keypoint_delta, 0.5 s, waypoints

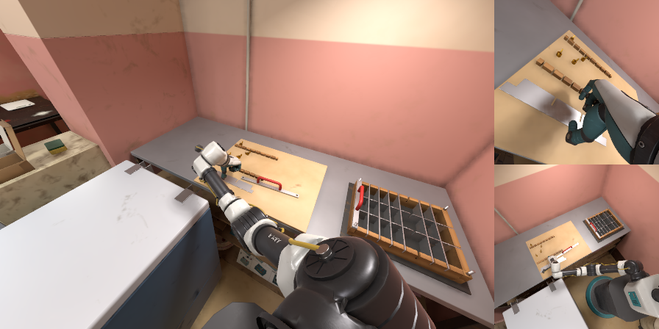R -74 584 633, 0 100 0, 51 0 86, 31, tips 16 15 107, 16 79 108, 6 43 74, -10 40 66, -21 39 60. Base. Head -45 38. Camera 630, 1 64 77, 100 -2 0

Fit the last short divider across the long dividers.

R496540498498500496502500504t500499500i500500500m500500500r500500500l500500500 B500500500
